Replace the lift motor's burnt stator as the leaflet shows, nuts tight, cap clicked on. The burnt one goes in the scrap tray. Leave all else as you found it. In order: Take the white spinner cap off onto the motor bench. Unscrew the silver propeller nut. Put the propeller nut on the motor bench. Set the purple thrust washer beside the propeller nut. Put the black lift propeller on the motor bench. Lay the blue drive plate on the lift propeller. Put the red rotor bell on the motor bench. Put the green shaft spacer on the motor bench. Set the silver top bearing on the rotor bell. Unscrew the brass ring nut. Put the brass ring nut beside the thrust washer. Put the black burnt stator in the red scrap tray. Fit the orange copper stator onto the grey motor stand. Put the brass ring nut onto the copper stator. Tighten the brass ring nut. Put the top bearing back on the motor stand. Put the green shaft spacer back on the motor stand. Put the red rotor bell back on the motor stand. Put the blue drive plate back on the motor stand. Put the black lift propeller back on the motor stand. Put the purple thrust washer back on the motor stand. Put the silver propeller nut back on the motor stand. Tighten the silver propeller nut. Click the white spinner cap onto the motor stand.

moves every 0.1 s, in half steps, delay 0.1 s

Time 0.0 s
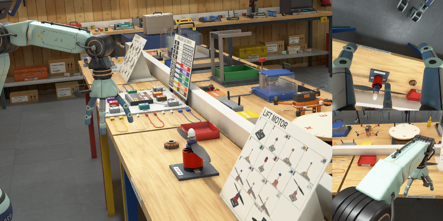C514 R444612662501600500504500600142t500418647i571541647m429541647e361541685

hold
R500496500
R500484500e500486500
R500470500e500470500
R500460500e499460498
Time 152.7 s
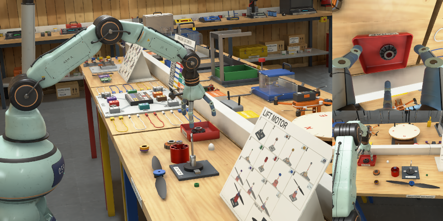C514 R521643779507598520533479592142t500421647i569540647m431540647e442545742

Rt500498500
Rt500497499
R499500498t500505500i495497500m505497500
R493500490498498501500t500513500i490494500m511494500
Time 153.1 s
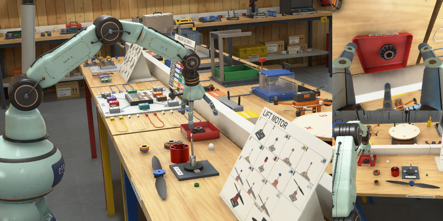C514 R521643779507598520533479592142t500417647i571541647m429541647e442545742

R483500478497494503500i490494500
R472500465494492502500t500510499i491495499m509495499
R465500454492490502500t500506500i491495500m509495500
R461498447490488503500t500505500i491494500m510494500
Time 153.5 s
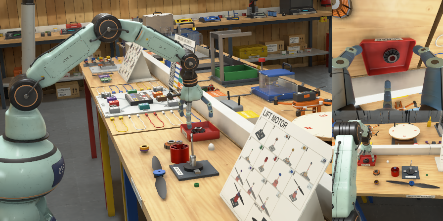C514 R516643773505598517529482594120t500432647i559534647m441534647e439540739

R460500445490488503500t500505500i490494500m511494500
R458502444490488503500t500506500i490494500m510494500
R458504444490488503500t500507500i490494500m510494500
R458506444489488504500t500508500i491495500m504497500
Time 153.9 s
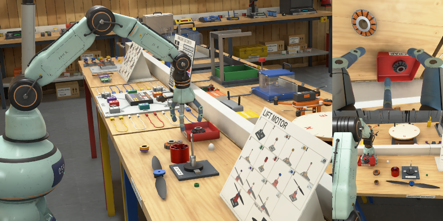C514 R507643761503599511520489597097t500438647i547527647m453527647e435534735

R458508446489486504500t500509500i496498500m504498500
R462510451490488503500t500509500i497498500m504498500
R467516456492490500500t500509500
R475520468492490500500t500500499i494497500m505497500
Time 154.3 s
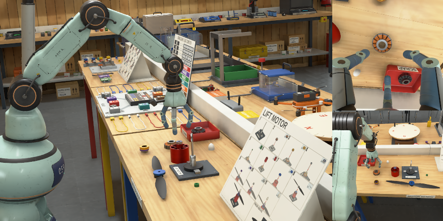C514 R499645751500600504512496599083t500448647i541524647m458524647e432530732

R483524478494492502500t500508499i485492497m515491497
R493524490496496501500t500504499i495497499m505497499
R497520497t500503500i504502500m497502500
R500510500
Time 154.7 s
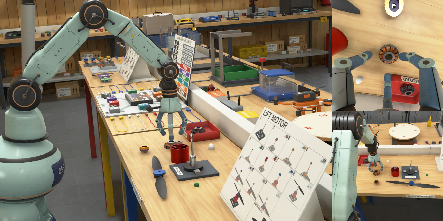C514 R495651745500600500507500600063t500455646i532518645m468518645e432530731

hold
hold
hold
R496516501
